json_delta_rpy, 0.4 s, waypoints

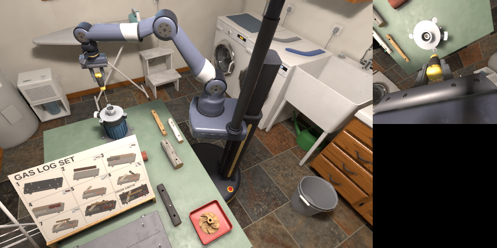R 638 34 1132, 0 1 -100, 96 28 0, 31. Base. Camera 197 848 1724, 0 -68 -74, -100 -4 5

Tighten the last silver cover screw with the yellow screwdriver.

{"arm": {"position": {"x": -4.1, "y": -2.7, "z": 0.3}, "rotation": {"roll": -0.1, "pitch": -0.3, "yaw": 55.8}, "grip": 0.20}}
